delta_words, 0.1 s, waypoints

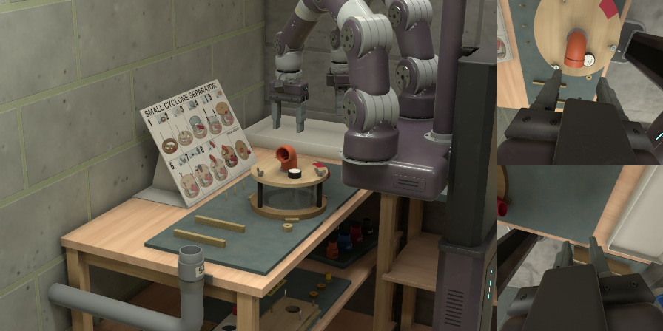R 283 659 2353, 1 100 0, -1 0 100, 30. L 107 615 2039, 1 100 1, 87 0 -49, 60. Base. Camera 876, 0 34 94, 100 0 0

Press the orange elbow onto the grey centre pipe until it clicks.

R near 1 tipaway 0 L left 15 up 21 near 80 tipnear 1 B501500500
